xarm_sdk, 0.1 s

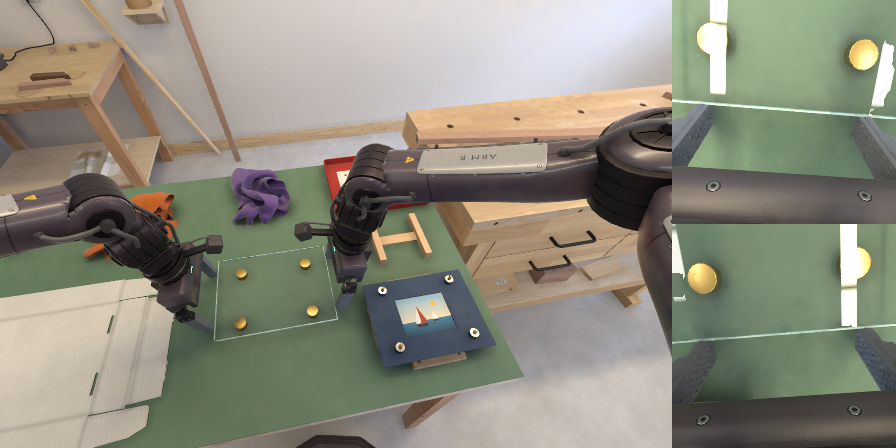R 467 18 26, -5 20 -98, 98 22 0, 110. L 411 264 26, 4 -21 -98, -98 -22 0, 110. Base. Head 2 50. Camera 134 5 602, 64 2 -77, 4 -100 0
right.set_servo_cartesian([466.9, 17.9, 26.2, 180.0, -12.0, 102.7])
right.set_gripper_position(850)
left.set_servo_cartesian([410.9, 263.9, 26.4, 179.8, -12.1, -77.2])
left.set_gripper_position(850)
base.move(0.0, 0.0, 0.0)
head.move(2.1, 50.0)

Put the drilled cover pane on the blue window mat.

right.set_servo_cartesian([465.3, 22.6, 52.0, 179.9, -12.9, 102.8])
left.set_servo_cartesian([412.0, 259.9, 52.7, 180.0, -12.9, -77.4])
base.move(0.0, -0.2, 0.0)
